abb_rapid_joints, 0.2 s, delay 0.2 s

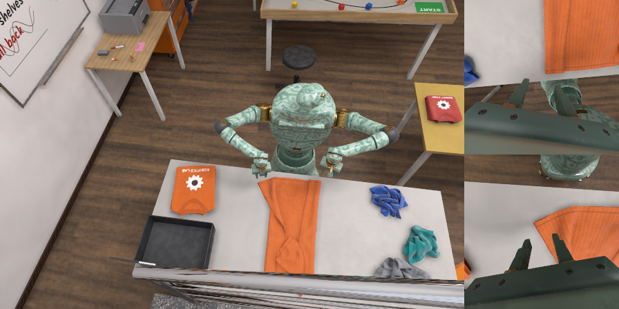R joints 130 47 -120 120 127 -86 76, 449 -207 117, 1 0 -100, -28 96 0, 42. L joints 141 43 -115 121 144 -95 79, 425 177 202, 0 1 -100, -33 -95 -1, 50. Torso joints 232. Base. Camera 1307 -83 1766, -51 -17 -85, -18 98 -9
T_ROB_R: MoveAbsJ [130.4,46.6,-120.1,120.3,126.7,-86.4,75.9], vmax, fine, tool0;
T_ROB_R: g_MoveTo 42.4;
T_ROB_L: MoveAbsJ [141.2,42.9,-115.0,121.2,143.6,-94.9,79.2], vmax, fine, tool0;
T_ROB_L: g_MoveTo 50.1;
Set_torso [231.7];
Set_base [0.0,0.0,0.0];

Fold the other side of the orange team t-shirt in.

T_ROB_R: MoveAbsJ [119.8,46.4,-120.3,119.1,114.5,-81.2,67.1], vmax, fine, tool0;
Set_base [-0.1,-0.1,0.0];
